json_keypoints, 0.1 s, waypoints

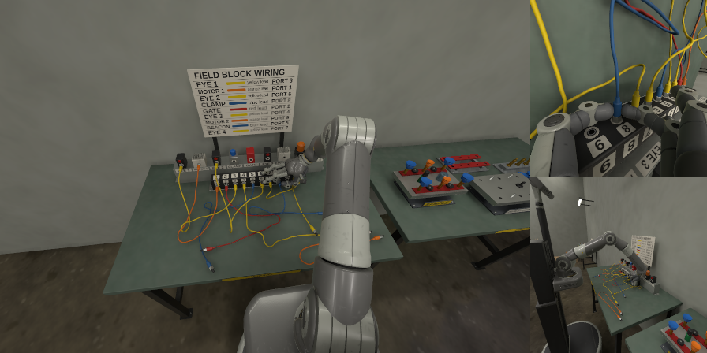R 677 -16 39, 2 61 -79, 2 79 61, 11, tips 0 -20 157, 30 94 176, 0 14 160, -30 95 176. Base. Head -8 47. Camera 19 146 815, 67 -9 -73, -14 -99 0
{"arm": {"points": [674.5, -89.7, 133.9, 676.6, -28.0, 29.9, 677.2, -3.9, 48.7], "thumb": [0.0, -19.9, 157.4], "index": [30.3, 94.4, 175.9], "middle": [0.0, 14.0, 160.0], "ring": [-30.3, 94.5, 176.2]}, "base": [0.0, 0.0, 0.000], "head": [-0.138, 0.822]}

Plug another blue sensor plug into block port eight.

{"arm": {"points": [673.6, -88.8, 133.9, 677.0, -33.5, 25.0, 677.8, 2.5, 52.9], "thumb": [0.0, -25.5, 157.4], "index": [30.3, 114.4, 164.9], "middle": [0.0, 23.1, 160.0], "ring": [-30.3, 116.9, 163.1]}, "base": [-0.2, 0.0, 0.000], "head": [-0.133, 0.824]}
